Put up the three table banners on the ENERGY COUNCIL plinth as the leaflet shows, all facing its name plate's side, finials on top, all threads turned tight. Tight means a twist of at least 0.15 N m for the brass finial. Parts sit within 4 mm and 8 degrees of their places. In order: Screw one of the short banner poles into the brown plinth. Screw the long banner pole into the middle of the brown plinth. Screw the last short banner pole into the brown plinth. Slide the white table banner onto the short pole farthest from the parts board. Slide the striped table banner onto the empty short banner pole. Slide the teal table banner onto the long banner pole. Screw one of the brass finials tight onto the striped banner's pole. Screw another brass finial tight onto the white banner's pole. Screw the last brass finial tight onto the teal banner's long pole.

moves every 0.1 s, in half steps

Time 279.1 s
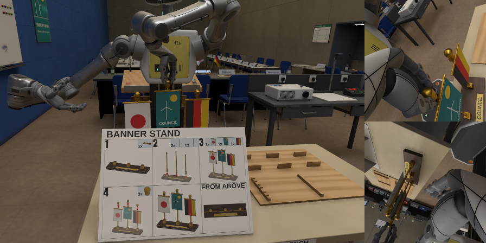C518 R390556502594467492534593516104t509490633i525612635m507613635r489613631e346566587 L486540498499600501435500424015t516468634i526436636m506435635r489442632e541469517

L501502504498612499500t502478493e433434532
L501502504498614499500t502478493e449432536
L503502505499612498500t502478492
L503502503498612499500t502478492
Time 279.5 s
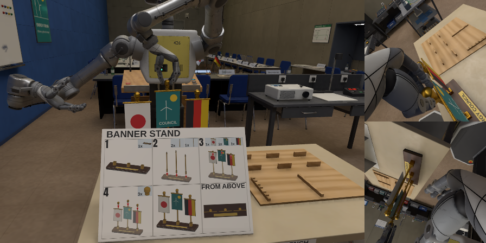C518 R390556503594466492534593516104t509490633i525612635m507613635r489613631e346566587 L486541499500600500400500495015t516468634i526436636m506435635r489442632e532456523

L503502503498612499500t502478493e517462521
L503502503498612499500t502478493
L503502505500612500500t502478493e555480511
L503502505500614500500t502478493
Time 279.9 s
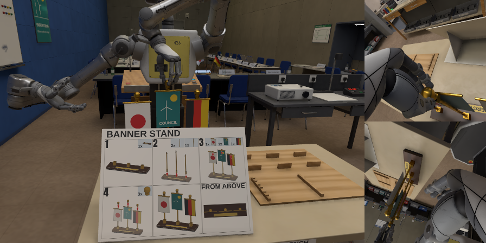C518 R390556502594467492534593516104t509490633i525612635m507613635r489613631e346566587 L486541499500600500428500569015t516468634i526436636m506435635r489442631e540449527

L503502505499614502500t502478493
L503502505499612502500t502478493
L505502503499612502500t502478493
L505502503499612502500t502478493e618528515
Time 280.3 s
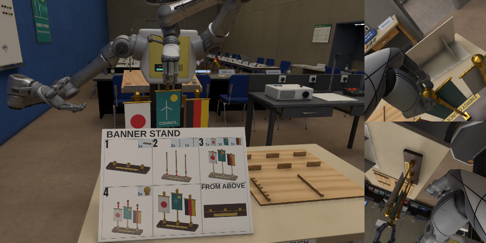C518 R390556502594467492534593516104t509490633i525612635m507613635r489613631e346566587 L487541499500600500501500600015t516468634i526436636m506435635r489442631e561449529

L505502503499602502500t502478493
L503502503499582502500t502478493
L503502503499554502500t501487497i498509497m500502499
L501502502501528502500t500499500i500501500m500501500
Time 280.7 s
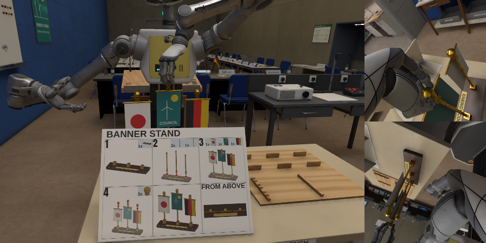C518 R390556502594467492534593516104t509490633i525612635m507613635r489613631e346566587 L487541499501600499550500587016t515468634i526436636m506435635r489442631e578455532

L501502504501512502500t500501500i500499500m500499500r500499500
L503502505501506502500
L503502503500494500500i500499500m500499500r500498500
L503500503500470500500t500500499i500499500m500499500r500498500
